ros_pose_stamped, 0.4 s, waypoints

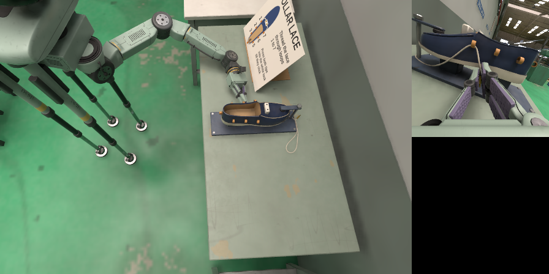R 873 46 68, 44 -90 1, -86 -42 30, 4. Base. Camera 809 -526 1024, -7 35 -93, 98 21 0
pose: {position: {x: 0.8729, y: 0.0462, z: 0.0676}, orientation: {x: 0.646, y: -0.275, z: 0.539, w: 0.465}}
gripper: {position: 0.0041}
base: {forward: 0.0000, left: 0.0000, turn_left: 0.000}

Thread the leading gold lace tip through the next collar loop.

pose: {position: {x: 0.8503, y: 0.0459, z: 0.0716}, orientation: {x: 0.676, y: -0.156, z: 0.487, w: 0.531}}
gripper: {position: 0.0001}
base: {forward: 0.0005, left: -0.0003, turn_left: 0.000}
